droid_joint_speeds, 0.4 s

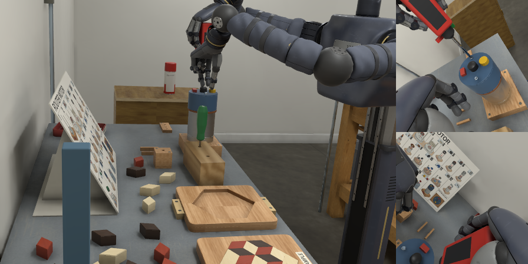R joints 103 54 -75 116 75 -93 60, 512 -212 355, 0 0 -100, 100 -2 0, 36, tips 8 19 124, 22 68 125, 4 72 125, -12 74 122, -28 67 109. L joints 84 14 -69 73 98 -76 -32, 559 -57 258, 0 0 -100, -1 100 0, 29, tips 15 -25 125, 24 -69 126, 6 -69 126, -10 -40 66, -21 -39 60. Torso joints 747. Base. Camera 1147 1190 509, -40 -87 -28, -92 39 7

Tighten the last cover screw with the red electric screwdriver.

[-0.11, 0.15, 0.13, -0.04, 0.26, 0.32, -0.74, 0.78, 0.004, -0.004, 0.003, -0.001, -0.009, -0.004, 0.000, 0.000, 0.000, 0.001, -0.003, -0.001, 0.000, 0.000, 0.000, 0.00, 0.00, 0.00, 0.01, 0.00, 0.00, 0.01, 0.70, 0.000, 0.000, 0.000, 0.000, 0.000, 0.000, 0.000, 0.000, 0.000, 0.000, 0.000, 0.000, 0.000, 0.000, 0.000, 0.000, 0.000, 0.000, 0.000]
